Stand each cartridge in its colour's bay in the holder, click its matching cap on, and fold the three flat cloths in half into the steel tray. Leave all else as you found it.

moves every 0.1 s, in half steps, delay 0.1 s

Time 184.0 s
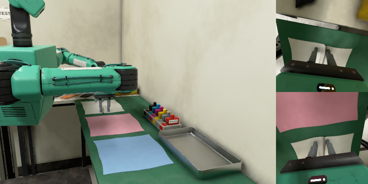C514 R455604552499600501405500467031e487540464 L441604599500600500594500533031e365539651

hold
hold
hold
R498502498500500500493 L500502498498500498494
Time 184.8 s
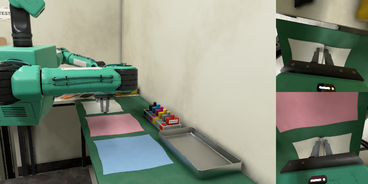C514 R455604552499600501405499467012e487540464 L442604599500600500594500533011e365539651

hold
hold
hold
R498504498500500500496 L498502498500500500496
hold
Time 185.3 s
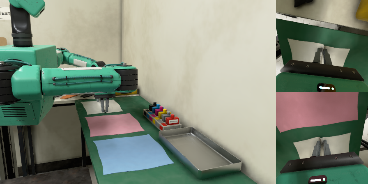C514 R455604552499600501405499467006e487540464 L442604599501600500594499533006e365539651

hold
hold
R498502498500500500495
hold
hold
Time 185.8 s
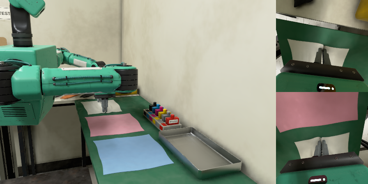C514 R455604552499600501405499467003e487540464 L442604599501600500594499533006e365539651

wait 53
L496502497500500502513
hold
hold
hold
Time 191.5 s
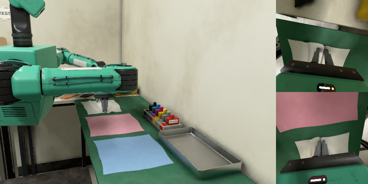C514 R455604552499600501405499467003e487540464 L442604599500600500594500533018e366539651

L498502498500500500514
hold
hold
hold
L498502500498500500514
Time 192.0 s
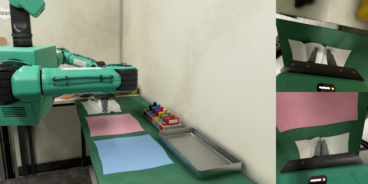C514 R455604552499600501405499467003e487540464 L442605599500600500594500533032e366539651

hold
hold
hold
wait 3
L500504500502500498500
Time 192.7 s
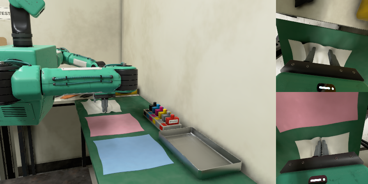C514 R455604552499600501405499467003e487540464 L442604599500600500594500533045e365539651

hold
L500504500500500498500
hold
hold
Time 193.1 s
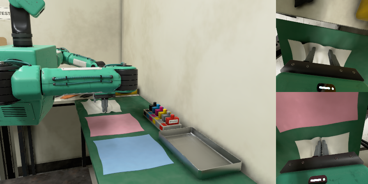C514 R455604552499600501405499467003e487540464 L442604599501600500594499533046e365539651

L500500500
L498496500500500498503
L496492497
L492488497502500500506
L489492494
